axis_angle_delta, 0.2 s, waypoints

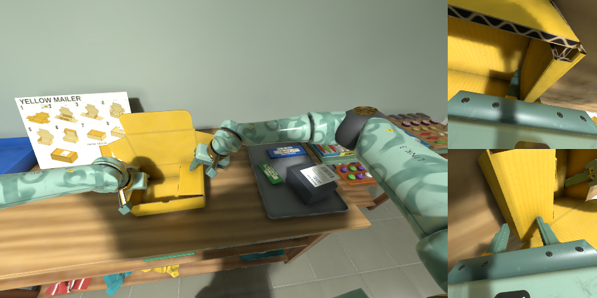R 542 -11 85, 25 46 -85, 6 87 49, 54. L 557 218 22, 42 -3 -91, 8 100 0, 9. Base. Head -13 42. Camera 173 -18 516, 72 -16 -68, -22 -98 0

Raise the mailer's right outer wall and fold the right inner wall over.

right position: 0.1 0.0 -0.1; rotation: -0.95 0.29 0.06 0.3; gripper: 5.4
left position: 0.1 -0.1 -0.3; rotation: -0.43 -0.90 0.05 0.7; gripper: 0.0
base: 0.0 0.0 0.0
